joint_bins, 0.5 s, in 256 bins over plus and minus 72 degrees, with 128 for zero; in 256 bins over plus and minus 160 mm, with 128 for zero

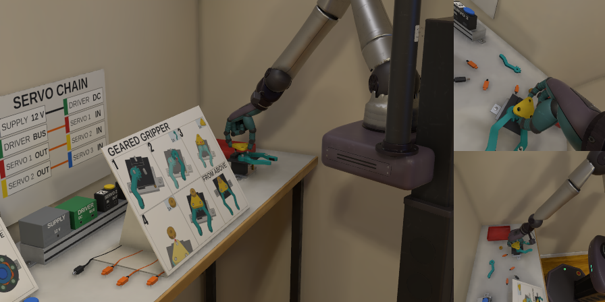R joints 28 48 30 107 22 -2 -60, 572 28 93, 0 0 -100, 92 40 0, 31, tips 15 15 124, 15 78 126, 6 44 64, -9 41 58, -21 41 52. Torso joints 736. Base. Camera -795 1275 650, 72 -63 -30, -66 -75 -1

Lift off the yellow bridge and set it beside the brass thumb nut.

107 134 108 100 139 146 128 44 128 128 128 128 128 128 128 129 127 127 129 127 128 128 128 129 128 128 128
